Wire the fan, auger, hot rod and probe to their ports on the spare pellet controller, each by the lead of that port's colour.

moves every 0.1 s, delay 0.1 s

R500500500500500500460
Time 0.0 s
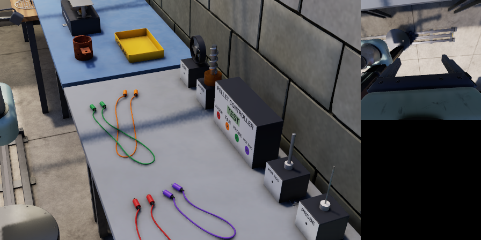C533 R388638499500600500536500407110e344585578

R504503506500499500460
R509508516500498499460
R515514528501495498462
R520519537502492497500
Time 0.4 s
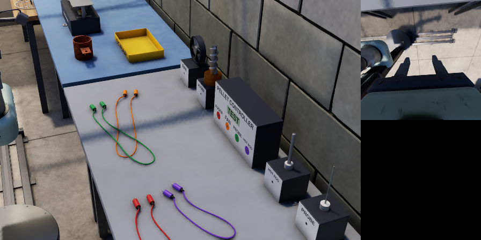C533 R391641504501600500538500408043e343584580

R525522543502489496500
R527523547502487495500
R527523548503487495500
R526524548503487496500
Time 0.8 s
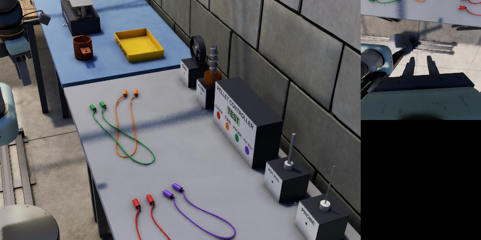C533 R402651524507600504554500416032e336583585

R526524548504487496500
R526524548504487495500
R527524548504487495500
R527523548504487496500
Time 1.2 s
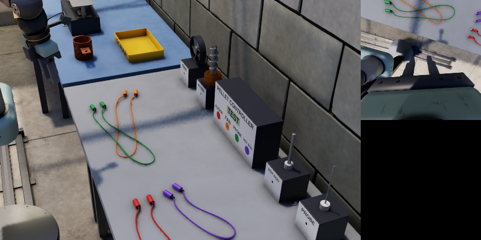C533 R414662545512599511569500428032e333583587

R526523548504487497500
R525524548505487497500
R526524549505487496500
R526524548505487496500
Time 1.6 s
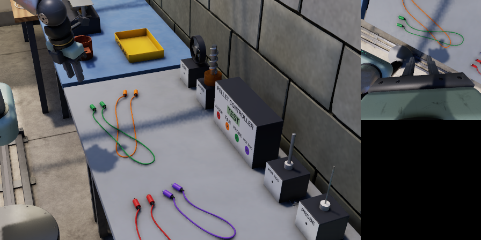C533 R425673567513597520583500444032e338583587

R525523548505487497500
R525523548505487497500
R526523549505487497500
R525523548505487498500
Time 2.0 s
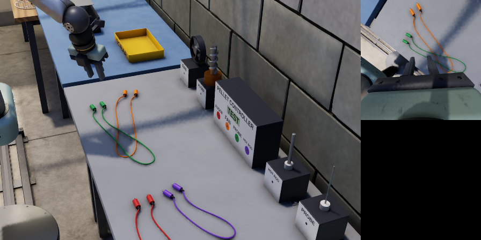C533 R436683589512595530592500462032e349585587

R525524548506487498500
R525524548506487498500
R525523548505487499500
R525523548505487499500
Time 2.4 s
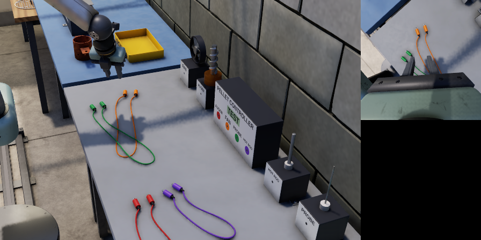C533 R447694611507592539598500481032e366589590

R524525545506487499500
R522526542506488499500
R518526535505490499500
R514526527503493499500
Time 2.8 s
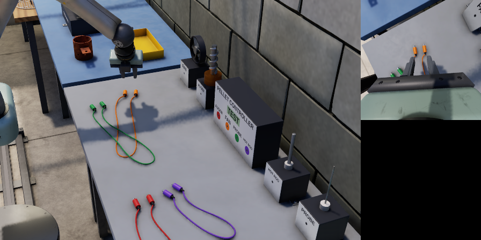C533 R457705630499588547600500500032e384598593

R509522517502496500500
R505517509502497500500
R502512503
R501507501
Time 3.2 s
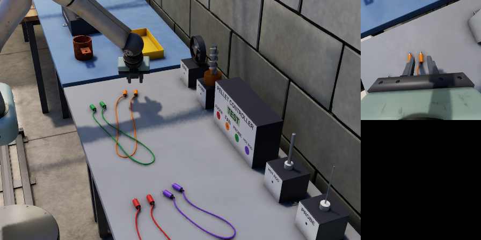C533 R460714637496587550600500507032e394605594

R500503500
hold
hold
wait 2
R500511501
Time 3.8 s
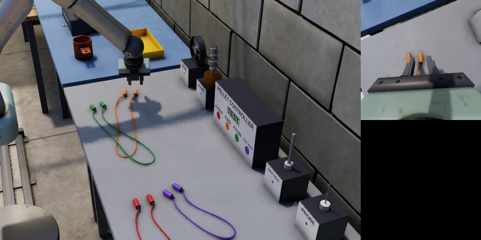C533 R461715637496586550600500507032e395606594

R499522503
R499525504
R499521503
R499515502
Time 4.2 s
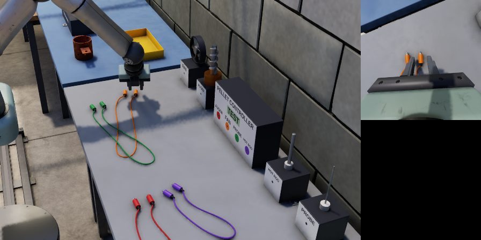C533 R460723638496587550600500507032e399609594

R500509501
R500504501
hold
hold
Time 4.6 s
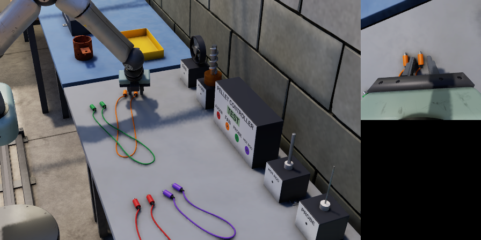C533 R460728639496586550600500507032e401612594

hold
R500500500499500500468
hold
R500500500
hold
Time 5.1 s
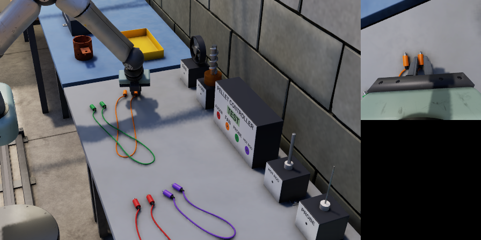C533 R460728639496587549600500507013e401612594

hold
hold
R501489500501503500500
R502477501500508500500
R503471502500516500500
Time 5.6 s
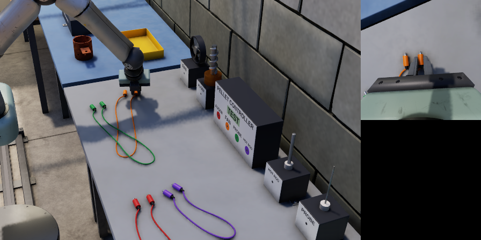C533 R460726639497587550600500505013e400611594

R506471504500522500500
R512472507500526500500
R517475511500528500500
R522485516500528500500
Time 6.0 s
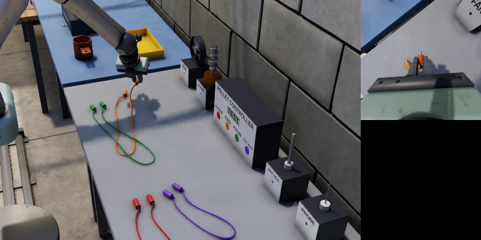C533 R464713641513587548597500474014e390602597

R526494519500528500500
R528503520499528500500
R528508518499529500500
R527511515500528500500
